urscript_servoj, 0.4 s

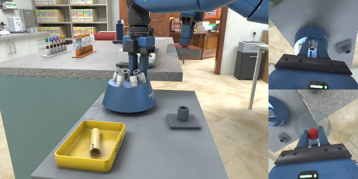R joints -5 7 114 0 -114 -167, 477 -180 191, 12 0 -99, -13 -99 -2, 35. L joints -23 35 54 0 -89 96, 594 0 99, 1 1 -100, -96 29 0, 31. Torso joints 816. Base. Camera 345 634 271, 37 -88 -31, -92 -38 0
servoj([-0.0943, 0.1175, 1.9837, -0.0074, -1.9826, -2.9217]) # right
rq_move(161) # right
servoj([-0.4000, 0.6159, 0.9347, -0.0078, -1.5475, 1.6768]) # left
rq_move(172) # left
set_torso([0.816])
set_base([0.000, 0.000, 0.0000])

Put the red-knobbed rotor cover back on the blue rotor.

servoj([-0.0945, 0.1175, 1.9852, -0.0075, -1.9836, -2.9216]) # right
rq_move(255) # right
servoj([-0.3991, 0.6109, 0.9886, -0.0069, -1.5953, 1.6752]) # left
set_base([0.000, 0.000, -0.0004])
